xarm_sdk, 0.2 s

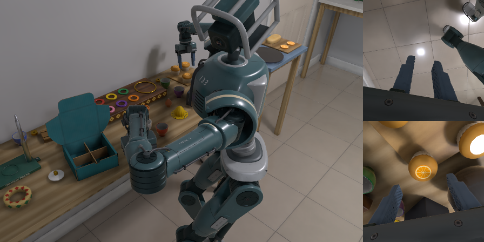R 189 -674 110, -11 18 -98, -86 -51 0, 70. L 325 177 152, 0 2 -100, -90 -44 -1, 28. Base. Camera 167 1033 980, 2 -80 -59, -100 -5 4
right.set_servo_cartesian([189.2, -674.2, 110.2, 180.0, 12.4, -59.3])
right.set_gripper_position(541)
left.set_servo_cartesian([324.8, 177.5, 151.6, -179.6, 0.9, -64.2])
left.set_gripper_position(215)
base.move(0.0, 0.0, 0.0)

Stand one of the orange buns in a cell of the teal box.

right.set_servo_cartesian([189.1, -673.2, 102.2, 179.9, 12.3, -59.3])
left.set_servo_cartesian([324.7, 177.2, 151.7, -179.6, 0.9, -64.2])
base.move(0.1, 0.2, 0.0)
